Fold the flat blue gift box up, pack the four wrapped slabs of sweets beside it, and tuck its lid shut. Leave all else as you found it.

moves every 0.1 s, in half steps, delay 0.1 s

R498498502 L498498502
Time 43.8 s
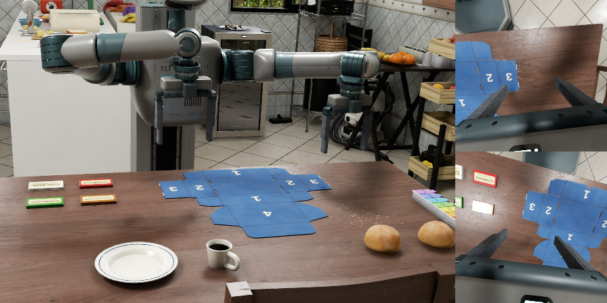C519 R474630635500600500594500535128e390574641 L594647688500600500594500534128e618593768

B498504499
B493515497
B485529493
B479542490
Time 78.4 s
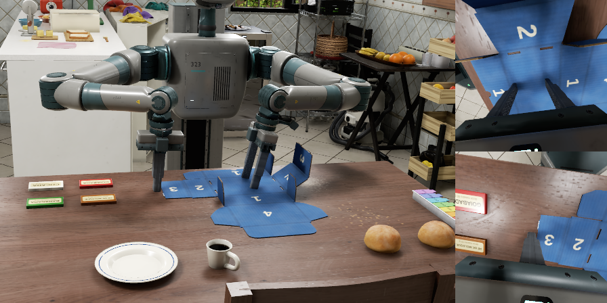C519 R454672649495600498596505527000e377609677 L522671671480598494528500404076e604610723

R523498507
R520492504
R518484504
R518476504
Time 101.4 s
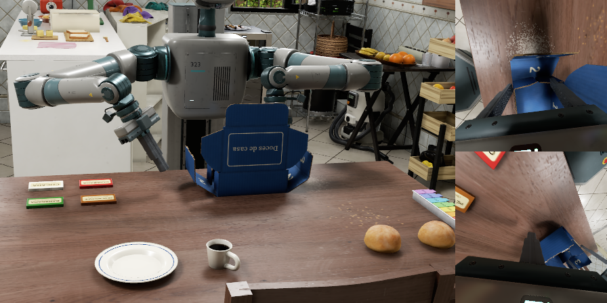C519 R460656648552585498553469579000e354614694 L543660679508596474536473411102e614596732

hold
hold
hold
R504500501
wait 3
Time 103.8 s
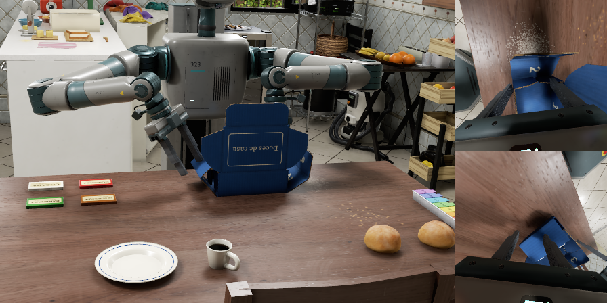C519 R481655654551586499553470579065e369615683 L543660679508596474536473411102e614596732

R566496519500498510500e572484463
R560502517497496514500
R554506516490494516500
R548510517484490519500
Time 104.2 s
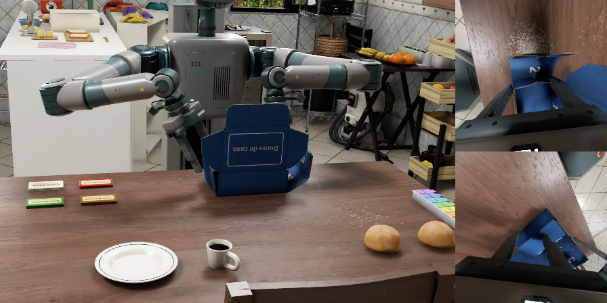C519 R491654657546589501554471579065e380613677 L543660679508596474536473411102e614595732

R538516514470486524500
R526520512453480528500
R513520505440482532500
R505516497430490530500
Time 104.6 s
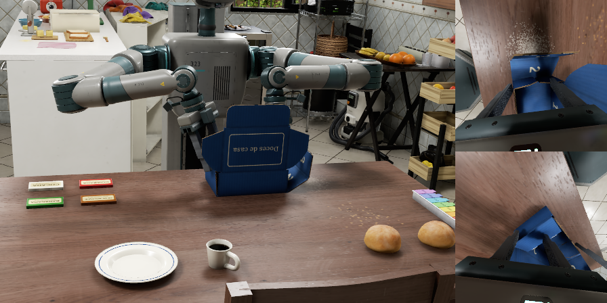C519 R497655659535593491551489585066e390609672 L542660679508596474535473411102e614595732

R504506493425494522500
R505494489422490518500
R504490491434480520500
R503494495456468533500
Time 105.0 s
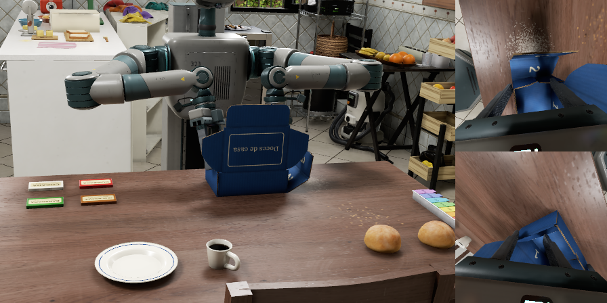C519 R497657658523587457547529583066e400605669 L542660679508596474535473410102e614595732

R500506500482466545500e553458491 Le500518498
R498518502502468548500
R492526500510472545500
R489528502510472537500
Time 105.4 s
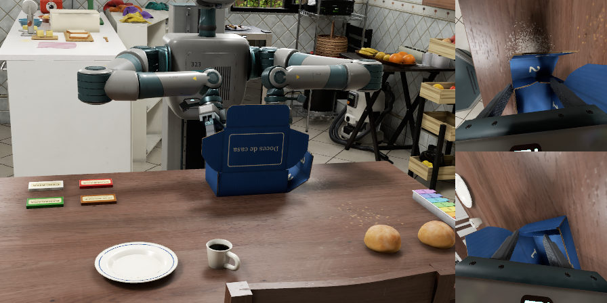C519 R499656658515582445525550583065e408600668 L542660679507596473535473411102e615596732

R488528499507472532500
R488530499504470528500
R488534497501468525500
R488536497501468523500
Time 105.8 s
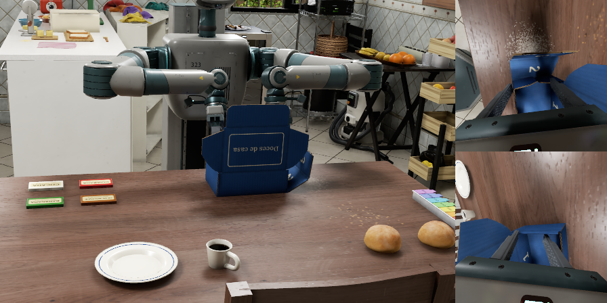C519 R498657658509585449506551586066e412597667 L542660679507596473535473411102e614596732

R488536497503470521500 L502528509516500503500
hold
hold
hold
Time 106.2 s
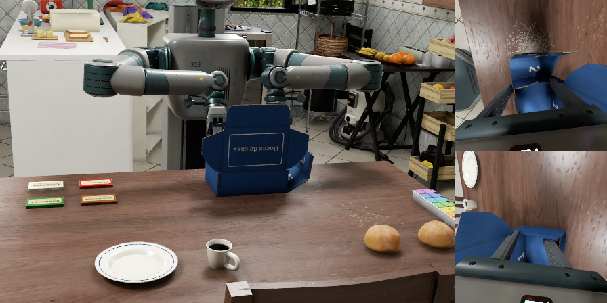C519 R498658659509584446490554583067e412596667 L542660679507596474535473410102e615596732

hold
hold
L501510506508500502500
L499486504502500500500
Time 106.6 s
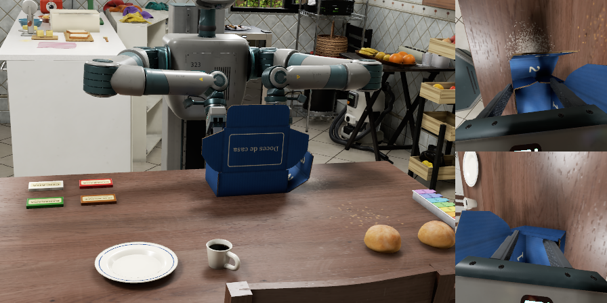C519 R498658659509584446489555583067e412596667 L542660679507596474535473410102e615596732

L499454506504500501500
L500418508506498501500
R492534500511496506500 L503386513509496504500
R492540500 L515378518510492510500
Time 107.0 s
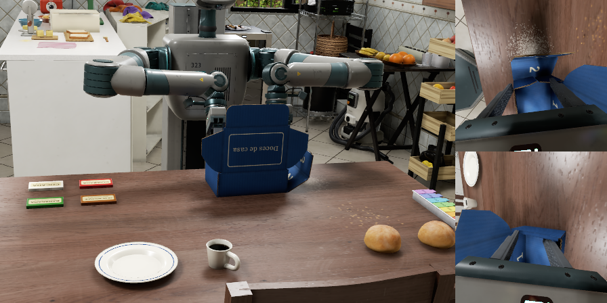C519 R498658658508584446489554583067e412595667 L543655680507596474535474410100e615593733

R492544500 L549394519507478526500e553458567
R490550500511498505500 L586420519503462544500e592496612
L621446517498446557500
L638466514498436565500
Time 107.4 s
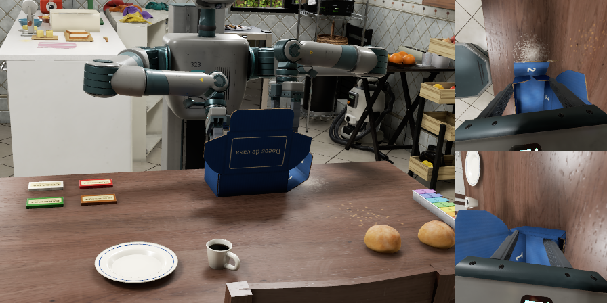C519 R498658658509583445488556582067e412596667 L548638683498598478546481413100e621586741

L644498507503430568500
L641532502512428568500
L626568497517432563500
L604590494517442553500e539568609
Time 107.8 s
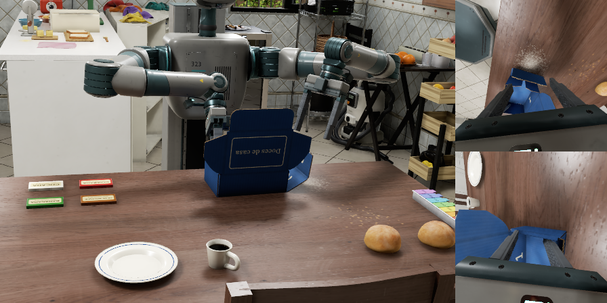C519 R498659658509582444487557581068e412596667 L570636685472592474576505436100e638596767

L563606491513460536500e520556566
L527606488
L505580489503490507500
hold
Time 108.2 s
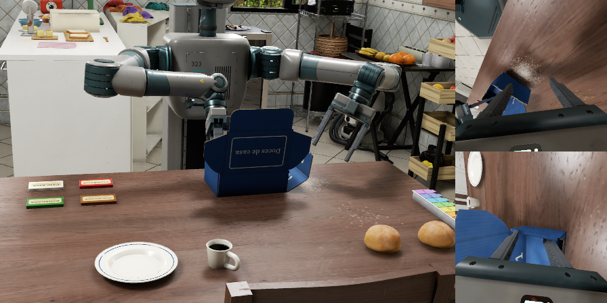C519 R498659658509582443487557581068e412596667 L583651684457586472586529458100e643606780

hold
hold
hold
hold
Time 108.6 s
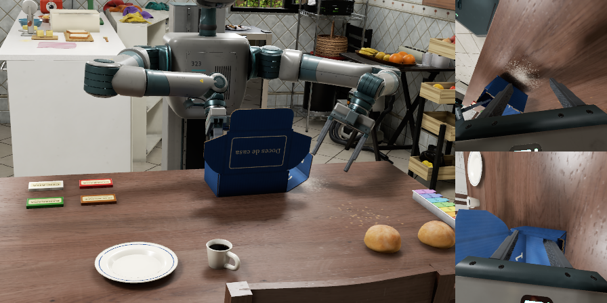C519 R498659658509582443487557581068e412596667 L583656683457585471586530460100e643608780

hold
hold
L497500497
R489546502
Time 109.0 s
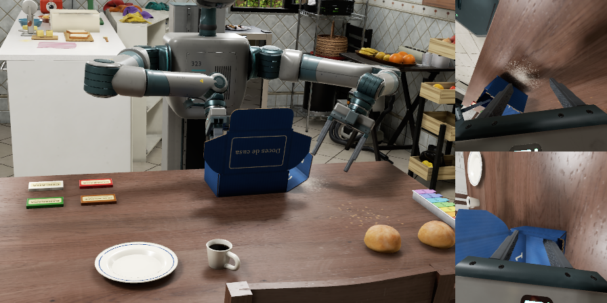C519 R498659658509582444487557581068e412596667 L583656683457586471586530460100e643608780

hold
hold
hold
R489548502 L498500498
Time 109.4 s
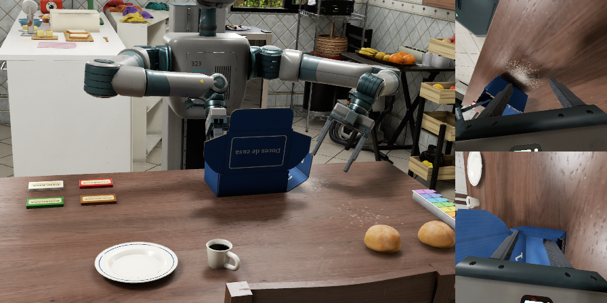C519 R498659658509582444487557581068e412596667 L583656683457586471586530460100e643608780

R489552502
R489556502
R489558502
R489562502
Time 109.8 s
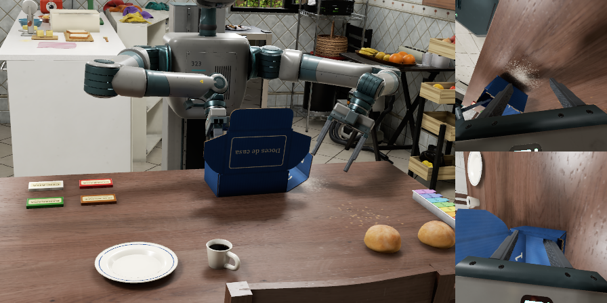C519 R498659658509582443487558581068e412596667 L583656683457586471586530460100e643608780

R489564502
hold
R489564502523502505507
hold
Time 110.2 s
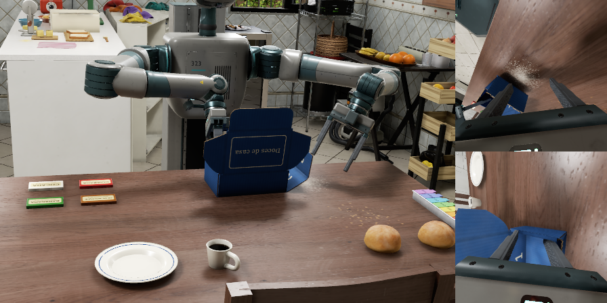C519 R498659658509580441487559579069e412597667 L583656683457586471586530460100e643608780

hold
hold
hold
hold
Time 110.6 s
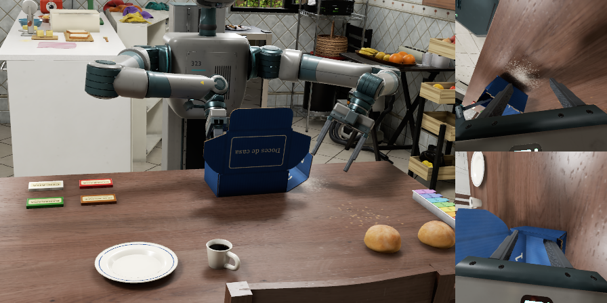C519 R498659658509580441487560579069e413597667 L583656683457586471586530460100e643608780

hold
hold
L470500489500498500466
L442500483
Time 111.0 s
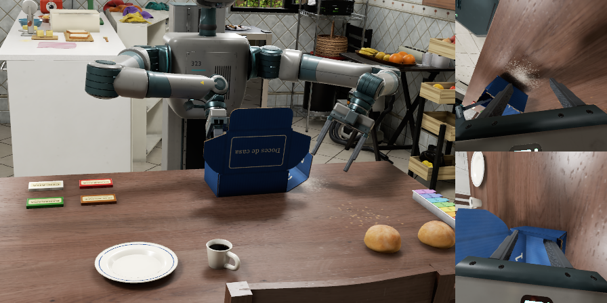C519 R498659658509580441487560579069e413597667 L583656683457586471586530460100e643608780

R489562502526500504500 L417498478502496500500
L409498476502496500500
L407498475e482494445
L407498475500496500500
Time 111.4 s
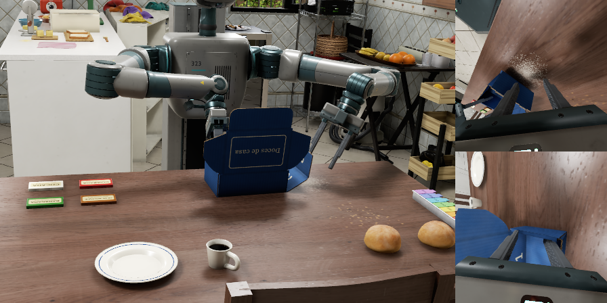C519 R498659658509580441487560579069e413597667 L573656681457586471587530461066e641608774

L411496476502498498500
L417494476506498499500
L424492475509500498500
L428494476511502496500
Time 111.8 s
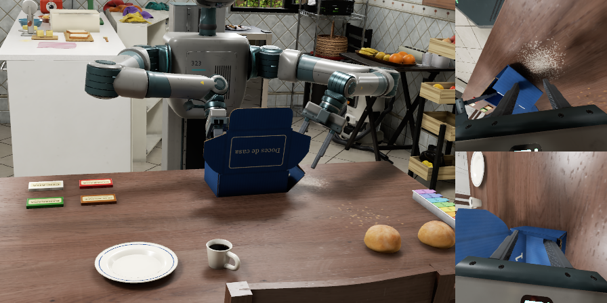C519 R498660658509580441487560579069e413597667 L559655677458586471588530463066e637607764

L431496477508504492500
L435502478505504489500
L443506481503508484500
L450508485501510478500e459474436
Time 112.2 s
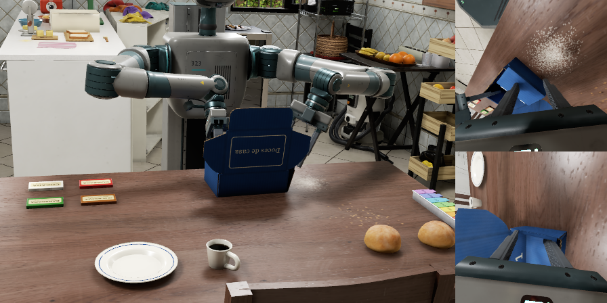C519 R498660658509580441487560579069e413597667 L549654674461588475588529463066e631605753

L463514490490516463500e460464442
L477518493475518447500
L493518494465514437500
R489562502 L506512491455506433500
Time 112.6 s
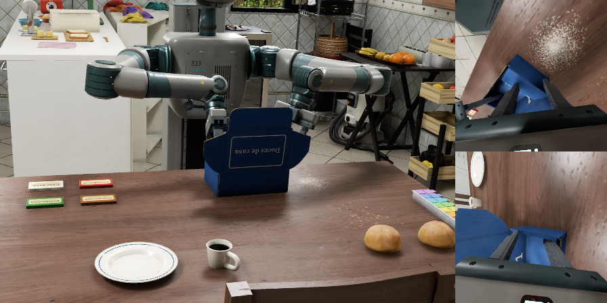C519 R498660658509580441487560579069e413597667 L542655673474593474589512456066e625601743

L511502488447504435500
L509492486444510440500
L503492488464522443500
L502498492490532444500
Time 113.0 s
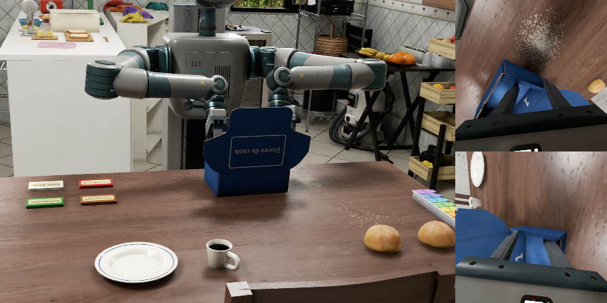C519 R498660658509580441487560579069e413597667 L543656672505586450584470455066e618596736

L499510496515534452500e452456459
L498520498531532464500
L502528500533528472500
R489562502 L505532503530526476500
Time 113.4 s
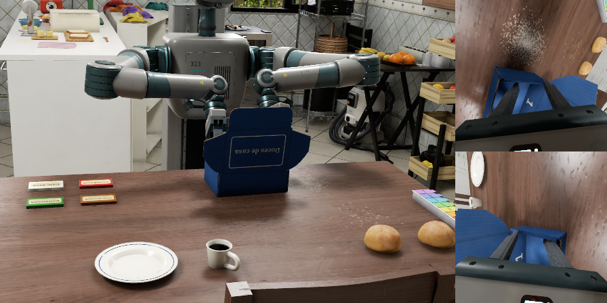C519 R498660658509580441487560579069e413597667 L542656671518582446565449443065e611590730

L507532506523528479500
L509532506517530479500
L509534504515532481500
L509534504514530483500
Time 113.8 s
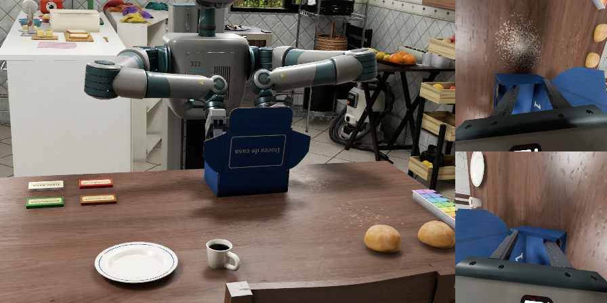C519 R498660658509580441487560579069e413597667 L542658671521585452550448430066e608587727

L509538504515522489500
L509542504513512495500
L511540505
hold
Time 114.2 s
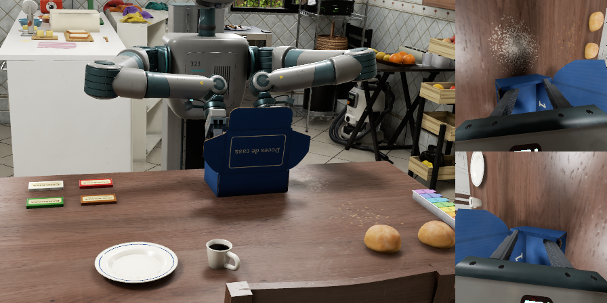C519 R498660658510580441487560579069e413597667 L542659671521584450538446425067e608587727

hold
hold
hold
R494550501521502505510 L508528502511504498500
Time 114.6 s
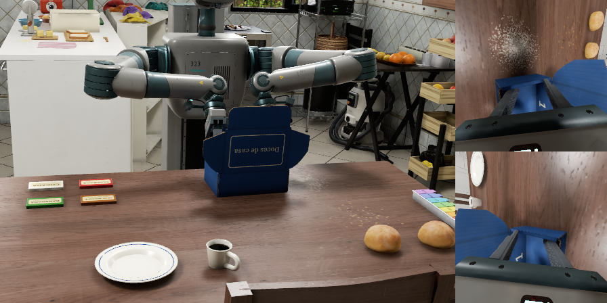C519 R498660658510580441487560579069e413597667 L542659671521584450538446425067e608587728

R496536501516502503503 L502516500506502499500
R500522498508500502500 L497504497504500501500
R504508501504500499500 L492490498502498502500
R505490505505502497500 L489462504500490510500e499474504
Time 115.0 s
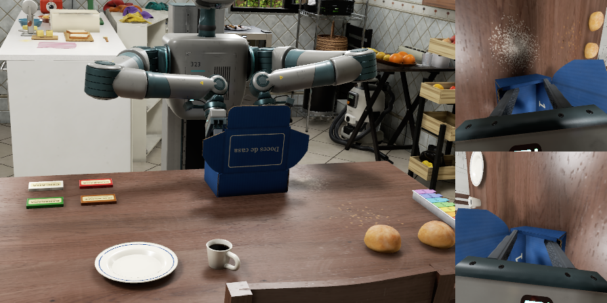C519 R498660658509580441487560579073e413597667 L542659671521584450538446425067e608587727

R507468508508506492500 L489432514502484521500
R503436515518514482500 L506416530505482534500
R491410521530520476500 L529420543509488541500
R458416515536516483500 L564442553516500549500
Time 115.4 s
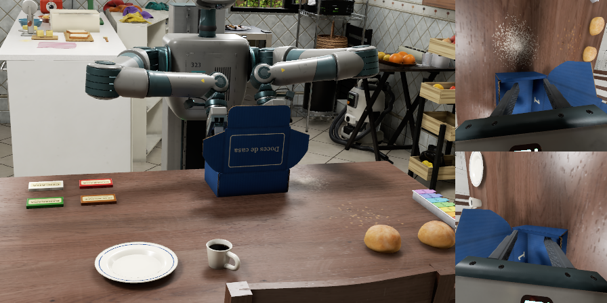C519 R499656658510582443491558581072e413595667 L541651672517586452548450428066e610583730

R421438507542504495500e392470525 L592464557521514552500
R381464492543492510500e367480534 L613480562524524557500
R352478484546484516500 L625484566526528559500
R339496468541482517500 L619482563522528556500
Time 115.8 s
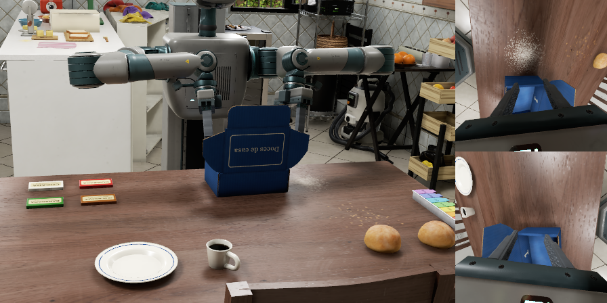C519 R489645659512591460498540592072e398589671 L553644680492592462555472422066e630586752

R336508454537480516500 L606484556519526551500
R340524438530482515500 L575488539512518538500
R345534425522484511500 L542494524
R349542415519486508500e419528543
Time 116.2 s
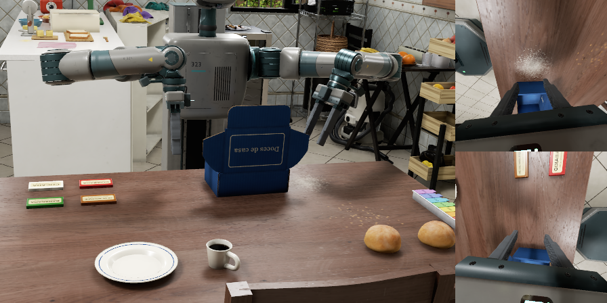C519 R464645653506598482486519597072e376591678 L571641689461589476548497412066e642595777

R352544412515488507500e432522540 L503498505502502502500
R352544410515488507500
R353544412513488507500
R363542416513488507500
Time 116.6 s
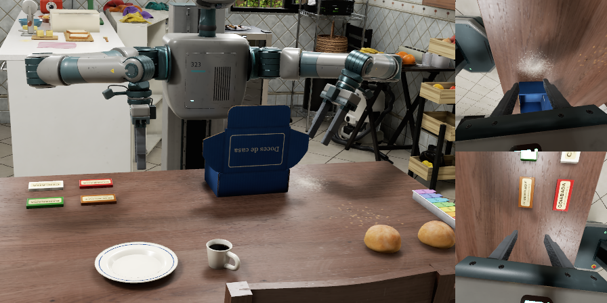C519 R441652640504600492478508597072e364595685 L573641691457588478547500412066e642596779

R375538425511490506500
R411526448507492506500
R447516470
hold
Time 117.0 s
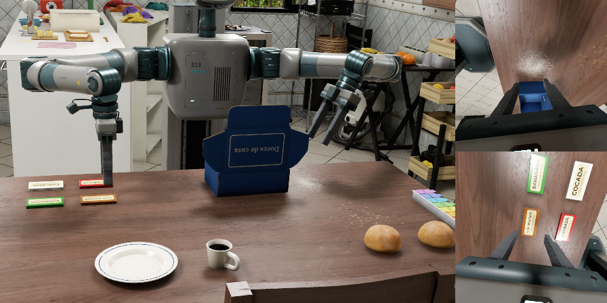C519 R421658627501600500472500596072e360599688 L573641690457588478547500412066e642596779

hold
hold
hold
hold
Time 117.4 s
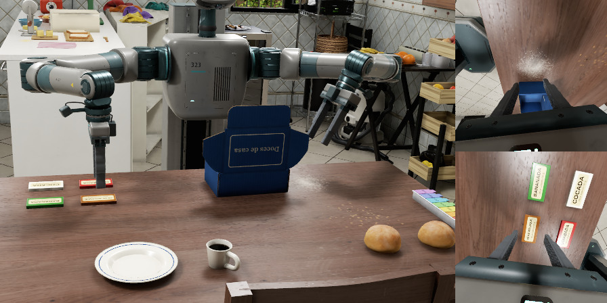C519 R418659626500600500471500596072e360599688 L573641690457588478547500411066e642596779

hold
L501500504e498492498
R500496502 L501500506e498494498
hold
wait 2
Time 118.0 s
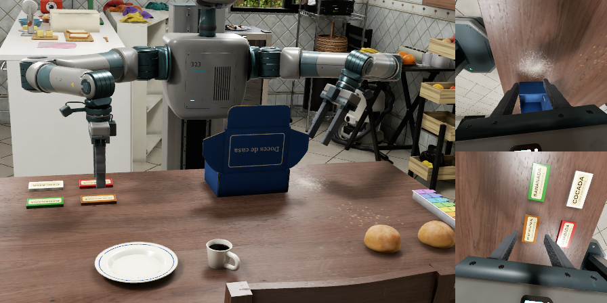C519 R418658626500600500471500596072e360599688 L573641691457588478546500411066e643596779

R500502502 L502500502
R498522502500498500500
R496544501
R496558501
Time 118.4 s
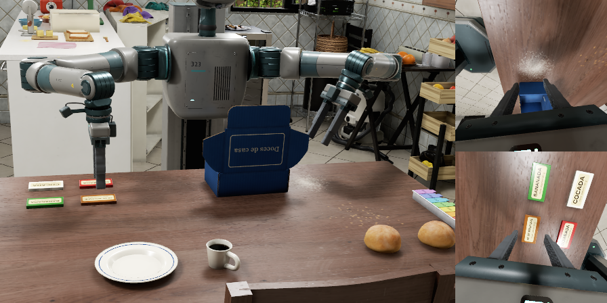C519 R418660626500600500471500596072e360599688 L573641691457588478547500411066e643596780

R496560499500498500500
R498550500
R498542502
R500526502
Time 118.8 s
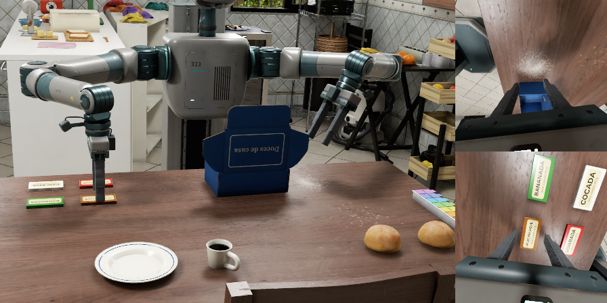C519 R418669625500600500470500595072e360603688 L573641691457588478547500411066e643596780

hold
hold
hold
hold
R500498502500500500475
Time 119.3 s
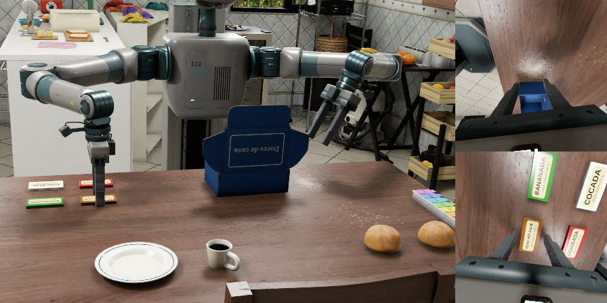C519 R417672626500600500470500595072e359604688 L573641691457588478547500411066e643596780

hold
hold
hold
R500494500
R500472500
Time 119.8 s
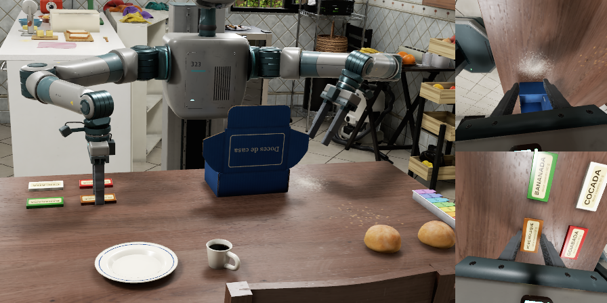C519 R417672626500600500470500595049e359604688 L573641691457588478547500411066e643596780

R503444503500502500500e507474495 Le499502496
R518410512500512500500e510458494
R539390527500528500500
R571400549500554500500
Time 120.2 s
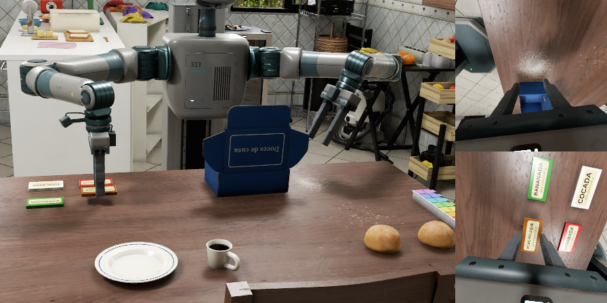C519 R419663626500600500473500596049e360601688 L573642691457588478547500411066e643596780

R599424569500578500500
R621450582500594500500
R630462588500600500500
R634468591502604500500e568462462
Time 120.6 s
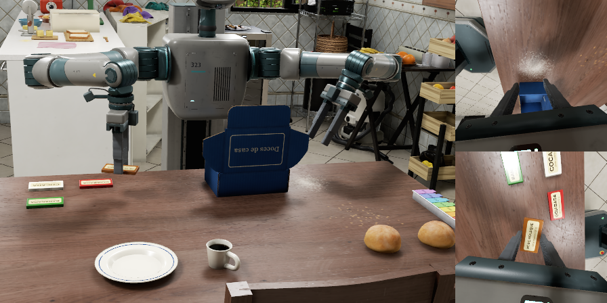C519 R434651636500600499513501599049e364596686 L573641691457588478547500411066e643596780

R634468591502604500500e574446463
R638470590502602498500e584442461
R643474587500596498500e599450458
R648480580500582498500e614462456
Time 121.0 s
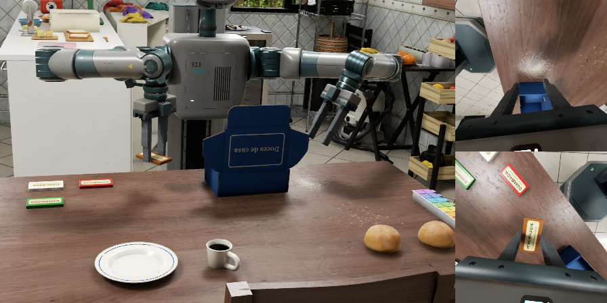C519 R455647649499600499563501578049e374589680 L573641691457588478547500411066e643596780

R654488571500566498500e631470455
R659492560500548498500e642478458
R663498552502536498500e652486462
R663502548502526498500e658488469
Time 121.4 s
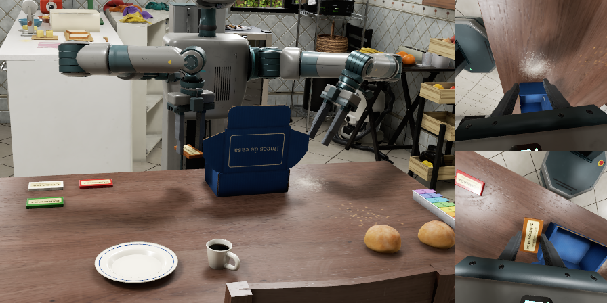C519 R480645660499600499586501551049e393583673 L573642691457588478547500411066e643596780

R664504545500522498500e661490478
R664504545500520498500e665492487
R664504545498520498500e664492497
R654504542498520500500
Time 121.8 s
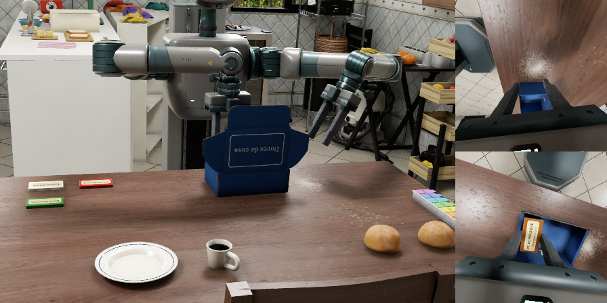C519 R506646666499600500592501540049e418581669 L573642691457588478547500411066e643596780

R641504539498518500500
R604502529
R560500517500508498500
hold
